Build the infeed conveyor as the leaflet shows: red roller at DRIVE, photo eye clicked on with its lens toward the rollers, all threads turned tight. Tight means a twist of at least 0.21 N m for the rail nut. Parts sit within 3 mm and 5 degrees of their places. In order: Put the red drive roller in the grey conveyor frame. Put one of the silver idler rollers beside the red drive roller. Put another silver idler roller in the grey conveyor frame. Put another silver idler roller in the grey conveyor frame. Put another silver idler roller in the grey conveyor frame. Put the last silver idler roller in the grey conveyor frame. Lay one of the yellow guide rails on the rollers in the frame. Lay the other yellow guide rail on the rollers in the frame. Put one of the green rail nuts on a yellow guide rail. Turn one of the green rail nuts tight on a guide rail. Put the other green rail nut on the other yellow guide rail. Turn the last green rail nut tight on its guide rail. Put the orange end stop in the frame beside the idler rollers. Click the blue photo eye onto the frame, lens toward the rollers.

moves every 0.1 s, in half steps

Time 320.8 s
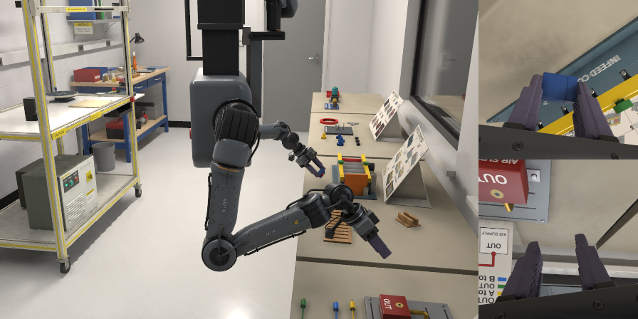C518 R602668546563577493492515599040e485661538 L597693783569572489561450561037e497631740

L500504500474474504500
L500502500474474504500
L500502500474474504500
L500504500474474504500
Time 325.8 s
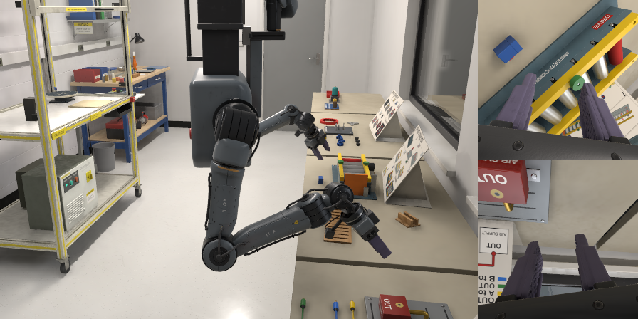C518 R602668545563577493492515599040e485661538 L600670786547582533567442547051e500637735

L504466491554532540500e525520476
L499460487549530543500e528516476
L496458481544526543500e526516477
L491456477537524543500e524518478
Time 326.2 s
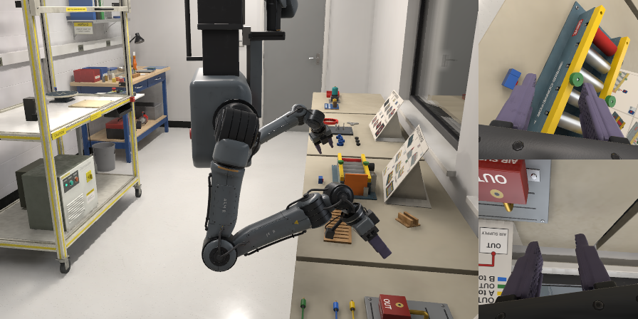C518 R602668546563577493492515599040e485661538 L601661783532578554590457508051e506641730

L488456477532520542500e523512480
L487460475525516539500e520508483
L486464476520514534500e519508484
L487468478516512530500e516506488
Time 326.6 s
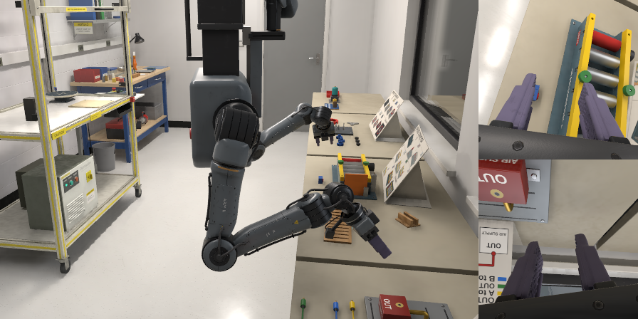C518 R602668545563577493492515599040e485661538 L598652777518573566598485489051e511643725

L489476481512508523500e513504490
L492482486507504516500e509502492
L496490493503502510500
L498496497
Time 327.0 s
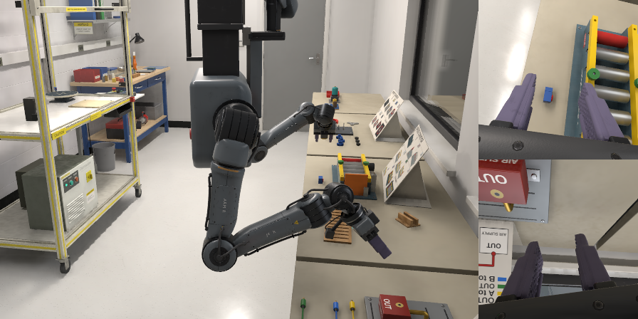C518 R602668546563577493492515599040e485662538 L596648774511571570599500484051e513644724

hold
hold
hold
L500518500500500500493
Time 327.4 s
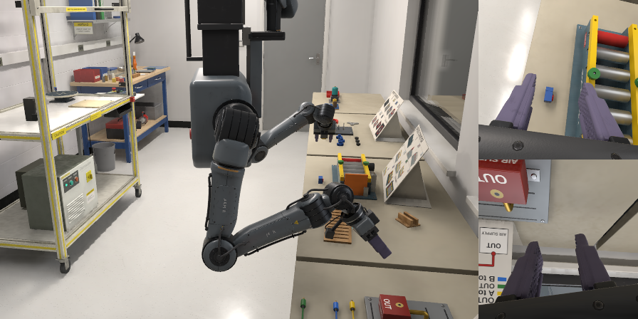C518 R602668546563577493492515599040e485662538 L596648774511571570599500484051e513644723

L500540500
L498560501
L501574502
L503584501
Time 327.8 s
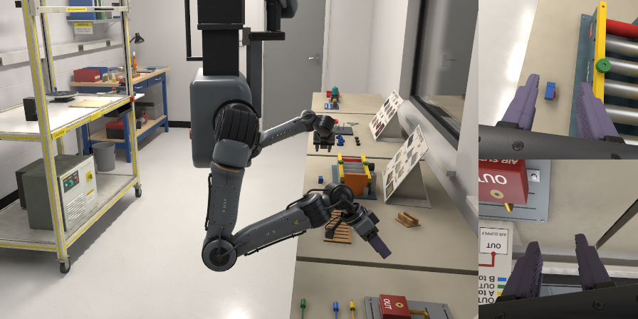C518 R602668546563577493492515599040e485662539 L596660774511571570599500485044e508642729

L500592500500502500500
L499592498
L499588498
L500574500
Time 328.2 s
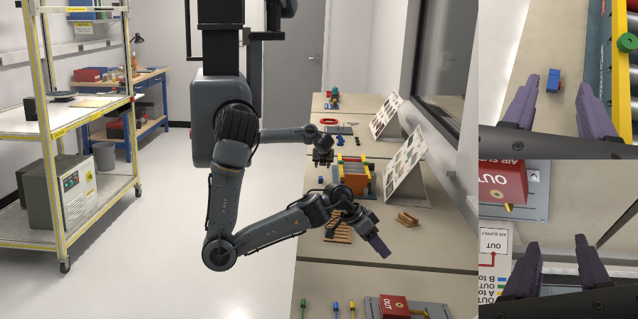C518 R602668546563577493492515599040e485662538 L596682774511570570599500484044e503635737

L500558500
L500540500
L500524500
L502510499
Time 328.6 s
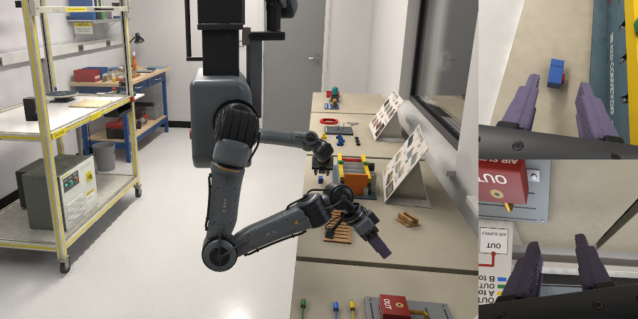C518 R602668546563577493492515599040e485662538 L596690774511570570599500484044e504632739

hold
L500500500
hold
L498504501
L501514509
L502526520
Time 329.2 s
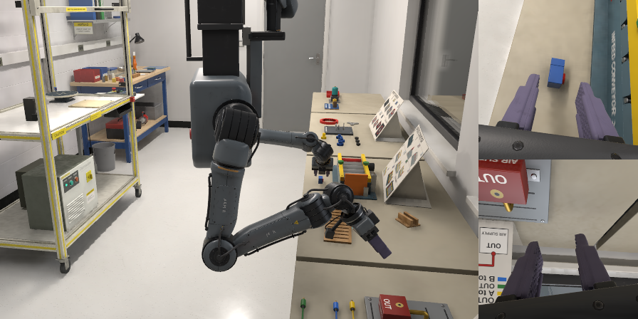C518 R602668546563577493492515599040e485662538 L596692775511571570599500484044e504631740

L505532527498500501500
L504536530
L504532526
L502524520
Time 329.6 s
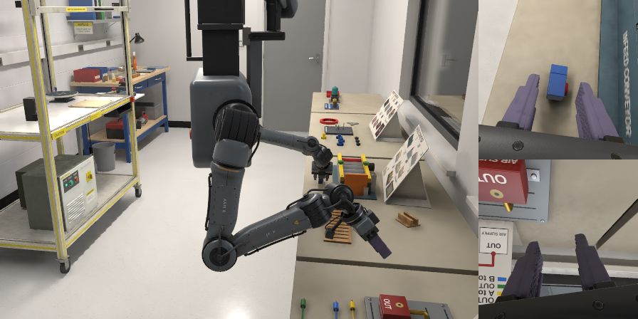C518 R602668546563577493492515599040e485662538 L597699781511571569599501484044e508629741

L502518515
L503512512
L501508506
hold
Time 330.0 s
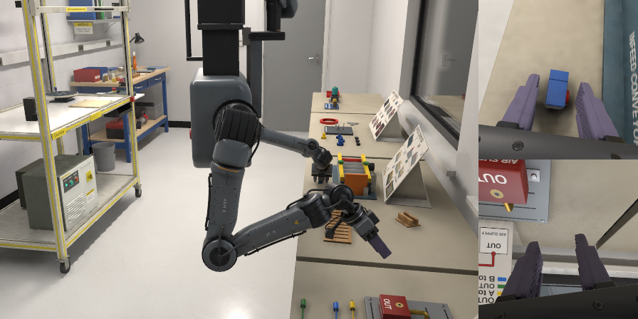C518 R602668546563577493492515599040e485662538 L597702784511571569599500484044e509629740

hold
L500500500502500499460
L500500500502500499460
L500500500500500500460
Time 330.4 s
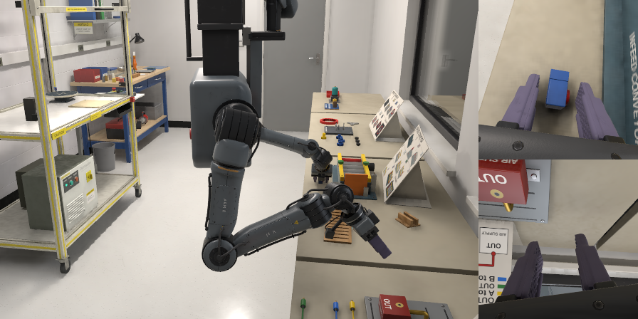C518 R602668546563577493492515599040e485662538 L597702784511571570599500484044e509629741

hold
L500500500500500500470
hold
hold
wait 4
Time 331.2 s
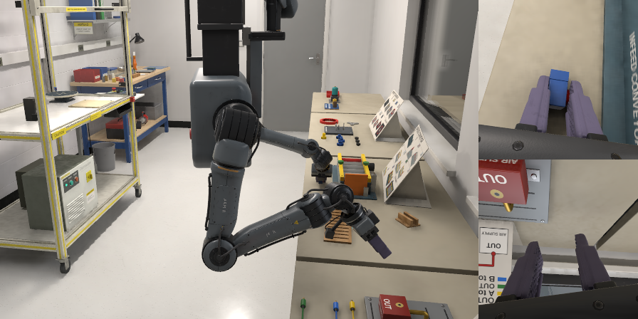C518 R602668546563577493492515599040e485662538 L597702784511571570599500484023e509629741

L500476500
L502456499499498498500
L504452500498490492500
L507462496498482485500
